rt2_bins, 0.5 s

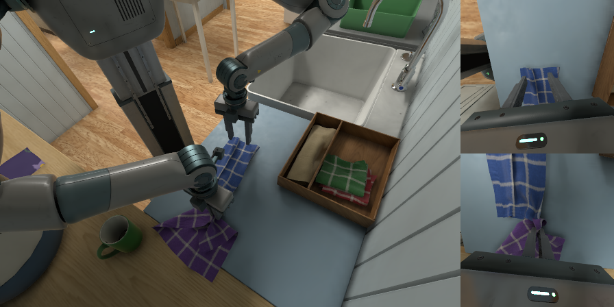R 528 -29 26, 0 1 -100, 92 39 0, 8. L 350 183 45, 0 0 -100, 86 51 0, 56. Base. Camera 802 -78 669, -54 25 -81, 55 83 -11

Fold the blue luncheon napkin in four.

0 128 128 128 128 128 128 255 131 132 127 127 129 197 149 128 128 128
